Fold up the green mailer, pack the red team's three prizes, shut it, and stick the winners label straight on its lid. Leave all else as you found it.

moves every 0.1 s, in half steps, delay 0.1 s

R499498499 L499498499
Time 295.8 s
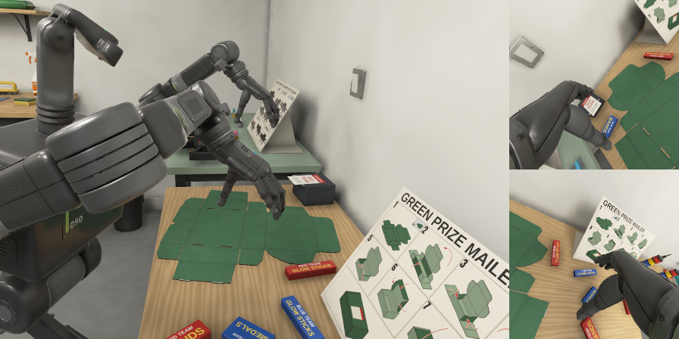C520 R497580414500600500597500476096t515488623i521606624m504606625r487607622l472604602e458532341 L500563524500600500403500524096t515512623i521394624m504394625r487393622l472396602e417556557

R499492499 L497492497e494490500
R496478498e496484504 L496478498e489474499
R494460500500500497500e491472505 L494460500500500497500e489460502
R494446500e488460505 L494446500e491450502
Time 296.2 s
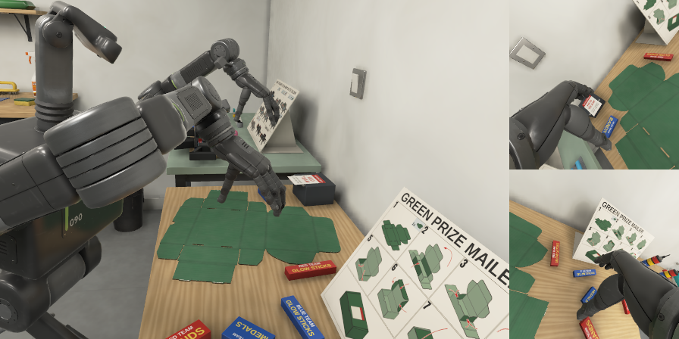C520 R497576414500600500597499476096t515488623i521606624m504606625r487607622l472604602e457529342 L499559524500600500403500524096t515512623i521394624m504394625r487393622l472396602e416552557

R496444498e487454506 L496444498e497448503
R497452497e487456506 L497450497e500452503
R500458497e488458505 L500454497e500456503
R500462497e491462505 L501460499e500458503
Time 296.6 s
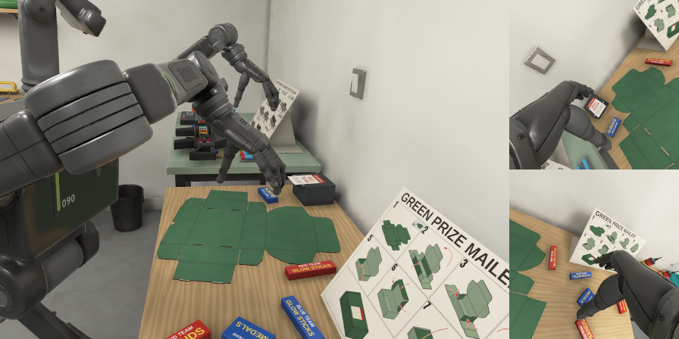C520 R496565414501600500597499476096t515488623i521606624m504606625r487607622l472604602e454520342 L499548524501600500403501524096t515512623i521394624m504394625r487393622l472396602e415542557

R500458497e491460505 L501458499e500458503
R500456497e491458505 L500456497e500456503
R500460497e491458505 L502458496e500452503
R503468497501500501500e494462505 L502466496501500501500e493448501
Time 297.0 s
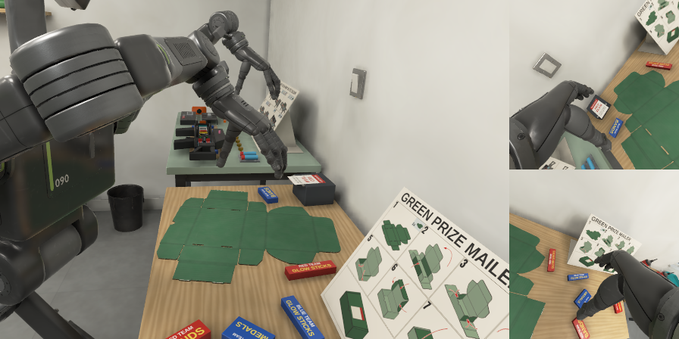C520 R497557414501600499597499476096t515488623i521606624m504606625r487607622l472604602e452511343 L499540524501600500403501524096t515512623i521394624m504394625r487393622l472396602e416533558

R503484497e498478504 L502480496e490460501
L502492496e494480500
hold
hold
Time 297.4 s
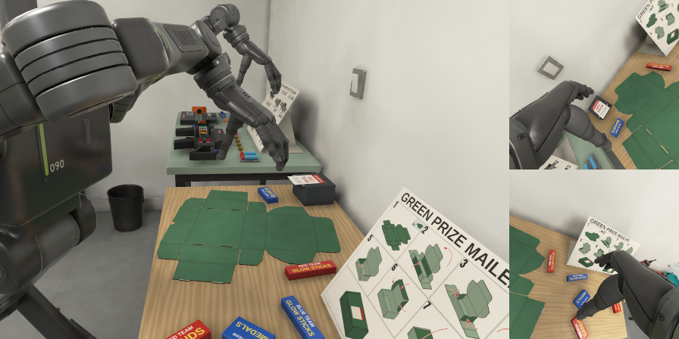C520 R497555414500600500597500476096t515488623i521606624m504606625r487607622l472604602e452509343 L500538524500600500403500524096t515512623i521394624m504394625r487393622l472396602e415527558

hold
hold
L499496499 B499501503
B496503513
